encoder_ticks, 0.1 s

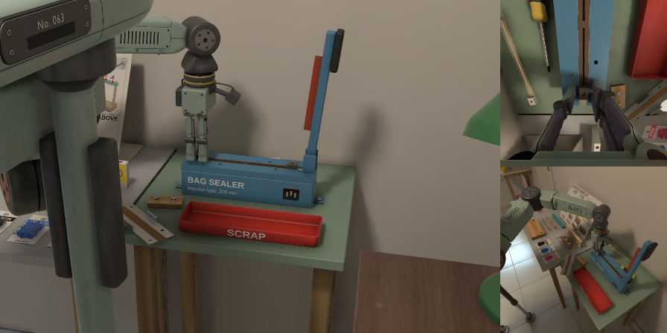R joints -48 105 94 98 76 85 35, 748 -8 91, 0 0 -100, -99 -12 0, 27. Torso joints 612. Base. Camera -449 -498 642, 87 27 -41, 31 -95 3
1497,3244,3112,3163,2909,3011,2444,27,612,0,0,2048

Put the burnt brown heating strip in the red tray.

1497,3244,3112,3163,2909,3011,2444,0,612,0,0,2048
